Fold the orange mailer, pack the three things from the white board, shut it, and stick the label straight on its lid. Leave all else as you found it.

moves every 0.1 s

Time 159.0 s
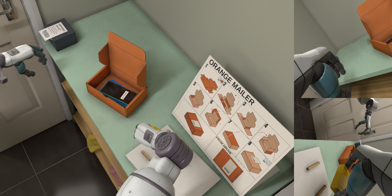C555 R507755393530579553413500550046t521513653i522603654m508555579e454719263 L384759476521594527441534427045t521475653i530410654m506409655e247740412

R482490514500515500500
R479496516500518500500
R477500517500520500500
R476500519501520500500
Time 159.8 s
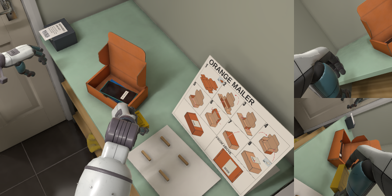C555 R491754405552579532447500585046t521513653i522603654m508555579e443730263 L384759476521594527441534427045t521475653i530410654m506409655e247740412

R477501520500520500500
R477501520500520499500e464532533
R477501520500520499500
R477501520500520499500
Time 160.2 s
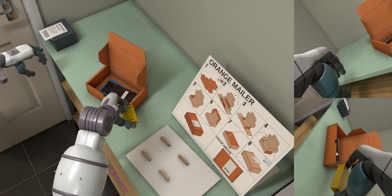C555 R482754413560579515476499597046t521513653i522603654m508555579e430741276 L384759476521594527441534427045t521475653i530410654m506409655e247740412

R477501519500520500500
R477502519499521500500
R477502520499521500500
R477502521499520499500
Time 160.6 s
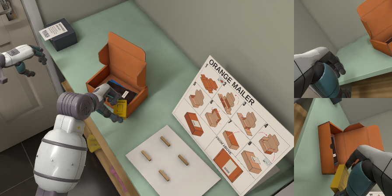C555 R473754420561579498505499600046t521513653i522603654m508555579e414750292 L384759476521594527441534427045t521475653i530410654m506409655e247740412

R478502520499520499500e475507540
R478503520499520500500e493499534
R479502520499520500500e507493531
R479502520499520500500e511490532
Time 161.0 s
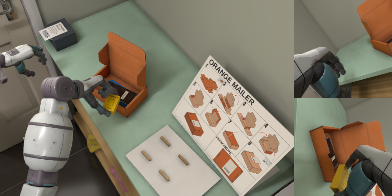C555 R465755426559579483529500596046t521513653i522603654m508555579e409751307 L384759476521594527441534427045t521475653i530410654m506409655e247740412

R478502520499520500500e512488534
R478501520500520500500e513486536
R480501520500520500500e509486538
R484501515500516500500e501490533
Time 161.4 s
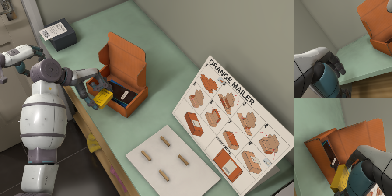C555 R455755434551579465557499582046t521513653i522603654m508555579e414746321 L384759476521594527441534427045t521475653i530410654m506409655e247740412

R491500508
hold
hold
hold
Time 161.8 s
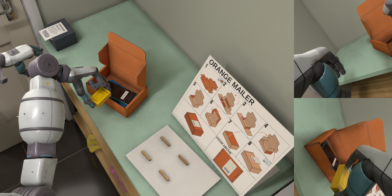C555 R454755435549579463560500580046t521513653i522603654m508555579e413745325 L384759476521594527441534427045t521475653i530410654m506409655e247740412

hold
R511502515501500499500
R522504529503500498500
R528504537504501497500
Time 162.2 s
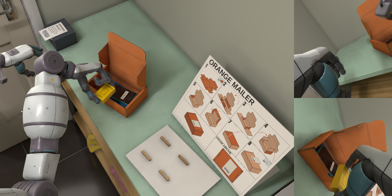C555 R459756442551579465561497580046t521513653i522603654m508555579e414743329 L383759476521594527441534427045t521475653i530410654m506409655e247740412

R528506536504500497500
R525508533504500497500
R521512527504500498500
R513520518501499500500e503493511
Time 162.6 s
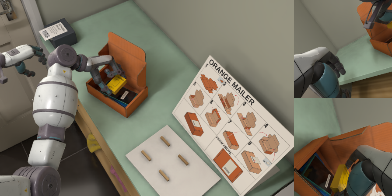C555 R469760455552579467561492578046t521513653i522603654m508555579e415738338 L384759476521594527441534427045t521475653i530410654m506409655e247740412

R507527510499499501500e501496506
R503529504497499503500e499498505
R501526502497499503500
R501518501497500502500
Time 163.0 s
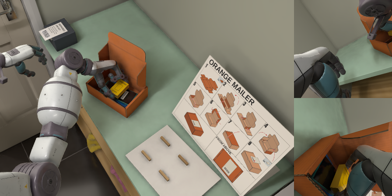C555 R470771457550579464561498579046t521513653i522603654m508555579e415736341 L384759476521594527441534427045t521475653i530410654m506409655e247740412

R500511500499500501500
R499505501
R499505500
R500504500
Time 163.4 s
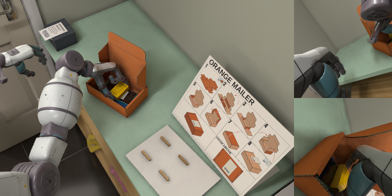C555 R470774457550579464561498579046t521513653i522603654m508555579e414737342 L384759476521594527441534427045t521475653i530410654m506409655e247740412

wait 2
Rt501506500i501495500
Rt501500500i500499500
Rt500499500i500501500
Rt500499500
Rt500499500i500501500
Ri500501500
Rt501496500i500504500
hold
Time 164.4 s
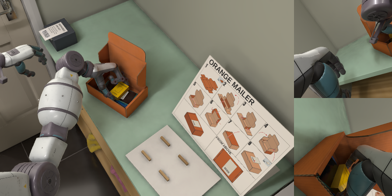C555 R470774457550579464561498579051t521510653i521606654m508555579e414737342 L384759476521594527441534427045t521475653i530410654m506409655e247740412

Rt500498500m500500502
Ri500501500m500499503
hold
Rm500500501
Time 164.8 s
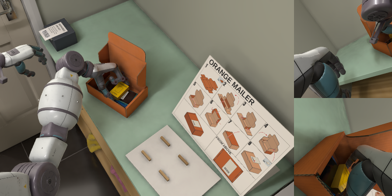C555 R470774457550579464561498579053t521508653i521608654m508554582e414737341 L384759476521594527441534427045t521475653i530410654m506409655e247740412

R500496500
R500490500
R499478499502500498500m500500501
R498467498505500496500m500499506
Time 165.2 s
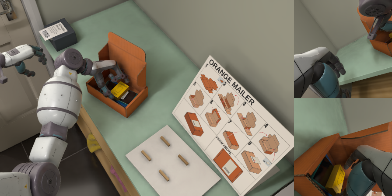C555 R470768457551579465561496579054t521508653i521608654m508555582e415737341 L384759476521594527441534427045t521475653i530410654m506409655e247740412

R493464491t501500500m500500507
R485469481i500499500m500500508
R477479469499500501500m500500505e500511477
R469488460497500502500m500500504
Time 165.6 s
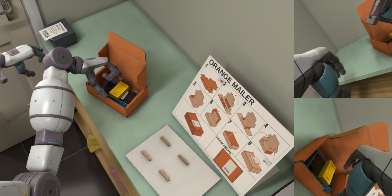C555 R463757448552579468560493579053t521508653i522608654m508554591e415740334 L384760476521594527441534427045t521475653i530410654m506409655e247740412

R473493465496500502500
R485498480
hold
R501501501
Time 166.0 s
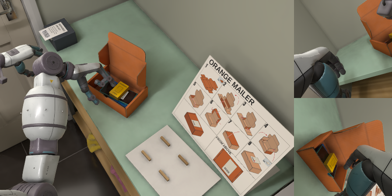C555 R458755440551579466560496580053t521508653i522608654m508554593e414743328 L384759476521594527441534427045t521475653i530410654m506409655e247740412

R500501501
R500497500500501501500t500501500i500497500
R503482503505500505500t500505500i500494500
R507465506510499510500t500508500i500491500e516492503
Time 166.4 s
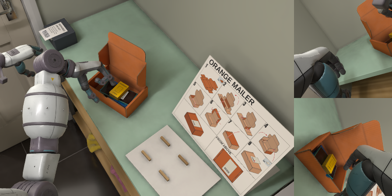C555 R458751442548582469561495579048t521510653i522603654m508554593e414743329 L384759476521594527441534427045t521475653i530410654m506409655e247740412

R509455508514498513500t500511500i500489500e531484500
R510455507514498514500t500511500i500489500e540479497
R510455508514498514500t500510500i501489500e541476497
R510456508514499514500t500510500i501490500e534479498
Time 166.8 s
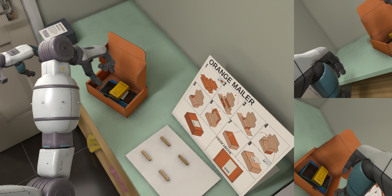C555 R461734446532594487560491580029t521523653i522590654m508554593e428735329 L384759476521594527441534427045t521475653i530410654m506409655e247740412

R510458509514499514500t500509500i500496500e531480497
R510460510514498514500t500503500i500496500e524483499
R514463511514498514500t500503500e514488502
R516468515513498513500e505492507
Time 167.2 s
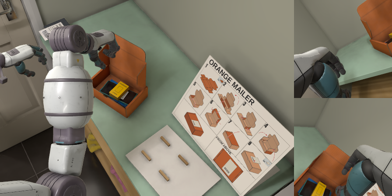C555 R465718451513599506560487579021t521529653i523585654m508554593e437728329 L384759476521594527441534427045t521475653i530410654m506409655e247740412

R520473522509499508500t501509498i501492498m500500497e505488516
R523476531505500502500t500501500i500501500m500500501e517476520
R527483538503500499500t500505499i500496500m500500499e523468521
R531490539t499497501i499504501m500500502e518469522
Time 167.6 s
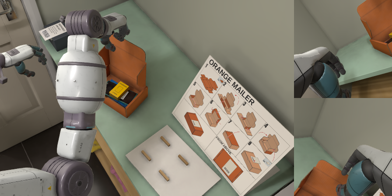C555 R475710464509599512560485579015t522533653i523583654m509554592e443720336 L384759476521594527441534427045t521475653i530410654m506409655e247740412

R528499534502500499500e512475518
R520506527e514479509
R511516514t500499500e510491498
R503523503e502504492
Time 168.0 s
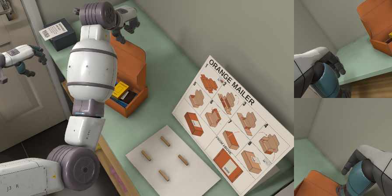C555 R482711473510599513560484579018t521531653i523585655m509554593e448711341 L384760476521594527441534427045t521475653i530410654m506409655e247740412

R499528497
R498525497
R499516498
hold
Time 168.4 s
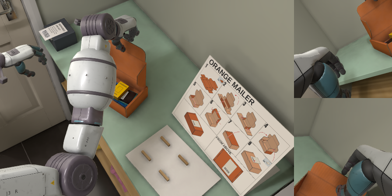C555 R481721472510599514560483578018t521531653i523585655m509554593e446715338 L384759476521594527441534427045t521475653i530410654m506409655e247740412

hold
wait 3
Rt500502500i500499500
Rt500505500i500496500
Rt500505500
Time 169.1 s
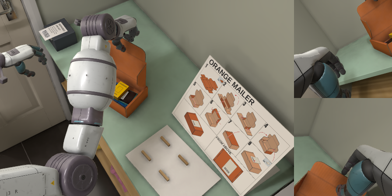C555 R481721472510599514560483578016t521533653i523584655m509554593e446715338 L384759476521594527441534427045t521475653i530410654m506409655e247740412

Rt500505500i500496500
Rt500504500i501496500
Rt500504500i501496500
Rt500504500i501496500
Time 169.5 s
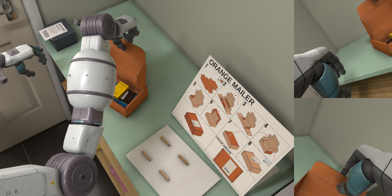C555 R481721472510599514560483578008t522538653i524579655m509554593e446715338 L384759476521594527441534427045t521475653i530410654m506409655e247740412

Rt500504500i500496500
Rt500504500i500496500
Rt500504500i500496500
Rt500504500i501496500
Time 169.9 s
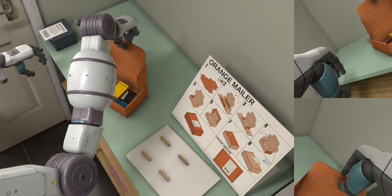C555 R481721472510599514560483578001t522543653i524574655m509554593e446715338 L384759476521594527441534427045t521475653i530410654m506409655e247740412

Rt500504500i501496500
Rt499504500i500496500
Rt499504500i500496500
Rt500505500i500496500
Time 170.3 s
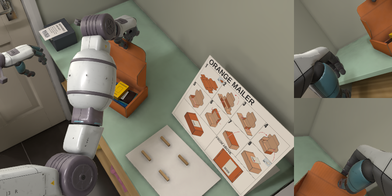C555 R481721472510599514560483578000t521547653i524570655m509554593e446715338 L384759476521594527441534427045t521475653i530410654m506409655e247740412

Rt500500499
Rt501504498i501496498m500500499
Rt501508497i502492497m500500496
Rt501513496i502490496
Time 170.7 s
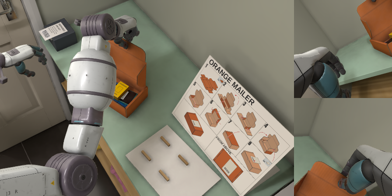C555 R481721472510599514560483578000t522548653i525568654m509554592e446715338 L384759476521594527441534427045t521475653i530410654m506409655e247740412

Rm500500496
Rm500500496
Rt501510497m500500496
Rm500500496
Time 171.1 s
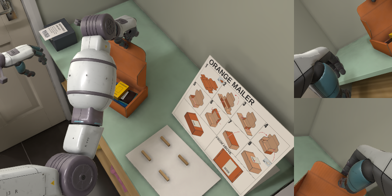C555 R481721472510599514560483578000t522549653i525568655m509554587e446715338 L384759476521594527441534427045t521475653i530410654m506409655e247740412

Rm500500496
hold
Rm500500496
R500500500501500499500
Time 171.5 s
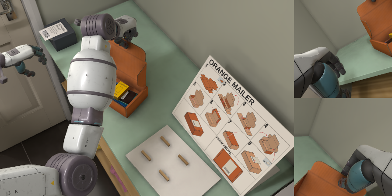C555 R481721472510599514560483578000t522549653i525568655m509554582e446715338 L384759476521594527441534427045t521475653i530410654m506409655e247740412

R498502498507500495500
R496504495512500491500m500501498
R494507492516500488500
R495509493517500487500
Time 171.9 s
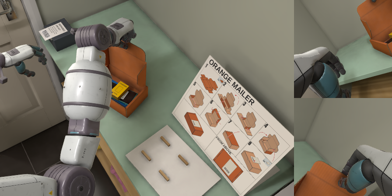C555 R481721471518595524558470576000t522550653i525568655m509555579e443722330 L384759476521594527441534427045t521475653i530410654m506409655e247740412

R496511495517500487500
R498514497516500487500
R500520500516500488500
R502526502516500488500e470529481
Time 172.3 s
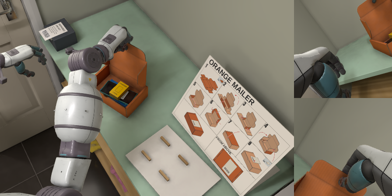C555 R480723470534583545550444566000t522552652i525571655m509555579e436733319 L383759476521594527441534427045t521475653i530410654m506409655e247740412

R505532505516500487500e461530488
R508537508516500487500e450532498
R510537512514500488500e441530512
R511534513512501490500e434524525
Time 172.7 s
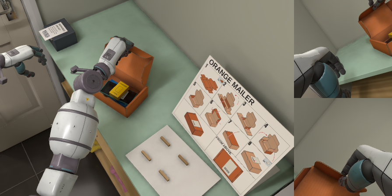C555 R483733474547561563537421549000t522553652i525572655m509555579e419745318 L383760476521594527440534427045t521475653i530410654m506409655e246740412

R509527511509501493500e439516530
R507521507506501495500t501509497e447509530
R506518505503501497500e452504531
R507516505503501497500e448499537
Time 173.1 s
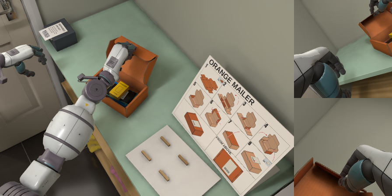C555 R486739478552551569531414540000t522552652i525572655m509555579e398749329 L383759476521594527441534427045t521475653i530410654m506409655e247740412

R507516505503501497500e441492548
R503516503e453492538
R497507500499500501500e491500503
R496495495e536509466
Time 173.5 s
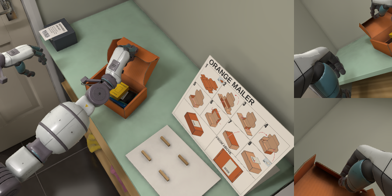C555 R487743479553547570528412537000t522552652i524572656m509555579e382747341 L383760476521594527441534427045t521475653i530410654m506409655e247740412

R495491492497501502500e560509448
R494495490496500503500
R492490489496500503500
R489485487495500504500
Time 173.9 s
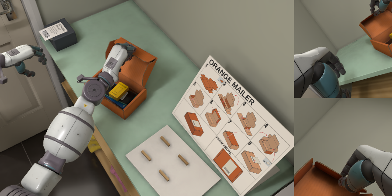C555 R485738476552551568531414541000t522552652i525571655m509555579e404749323 L384759476521594527441534427045t521475653i530410654m506409655e247740412

R485484484494499505500
R484485481493499505500e536492468
R482488478494499505500
R481490478494499505500
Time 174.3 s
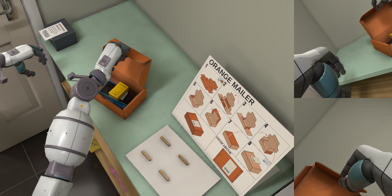C555 R478732468549559564536419547000t522552653i525571655m509555579e418746311 L384759476521594527441534427045t521475653i530410654m506409655e247740412

R481491477494499505500
R482491477494500504500t501510496i502488496
R487494483495500503500
hold
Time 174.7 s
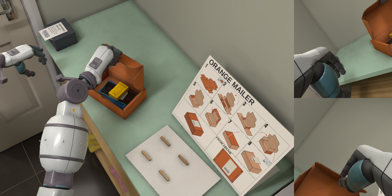C555 R472729460546566560540425552000t522551653i525571655m509555579e423745302 L384759476521594527441534427045t521475653i530410654m506409655e247740412

R499500499
hold
hold
hold
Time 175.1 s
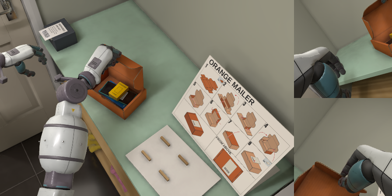C555 R471728459545567559540426553000t522551652i525571655m509555579e424745302 L384759476521594527441534427045t521475653i530410654m506409655e247740412

Rt500507498i501493498 L515498502502505496500t500498500i500501500m500503500
Rt500502500i500498500 L531496505504511493500t500495500i500504500m500505500
Rt500499500i500501500 L540495507505514491500m500505500
R499499499 L540496507505514490500t500495500i500504500m500505500
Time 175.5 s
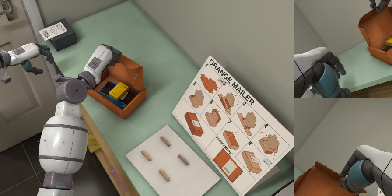C555 R471728459545567559540426553000t522550653i525572656m509555579e424745302 L394758478531591528435542436038t521472653i529413654m506414655e250739416

R493492491t500499499i500500499 L539496506506514489500t500496500i500504500m500505500
R487484483t500499500i500501500 L539495505506515489500t500496500m500505500
R485479483t500497500i499504500 L539495505506515490500t500496500i500504500m500505500
R488480490498500502500t500490500i499507500m500499505e510495498 L539495506505515490500t500496500i500504500m500505500
